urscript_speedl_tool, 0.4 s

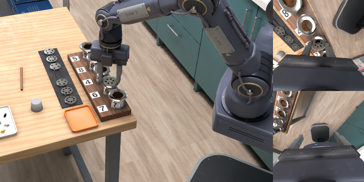R 126 675 1363, 0 100 0, 47 0 88, 110. L -36 878 1115, 0 100 0, 98 0 -20, 46. Camera 958, 4 64 77, 100 -6 0

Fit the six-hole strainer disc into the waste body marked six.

speedl(in_tool([0.000, 0.000, 0.000, 0.00, 0.00, 0.00]), a=5) # right
rq_move(0) # right
speedl(in_tool([0.002, 0.000, -0.003, 0.00, 0.00, 0.00]), a=5) # left
rq_move(234) # left
